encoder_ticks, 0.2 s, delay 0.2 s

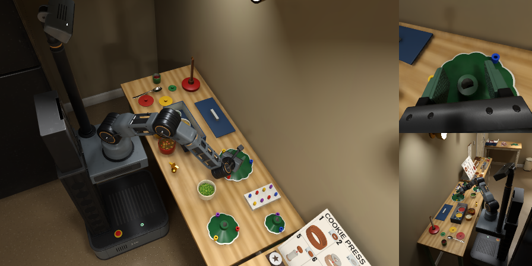R joints 42 53 83 -100 -59 -130, 592 -270 79, 75 46 -47, 52 -85 0, 60. Torso joints 484. Base. Camera -2 -966 1397, 29 54 -79, 91 -40 6
2530,2651,2997,909,1372,574,60,484,0,0,2048

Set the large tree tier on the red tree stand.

2529,2680,2990,923,1377,549,60,484,0,0,2048
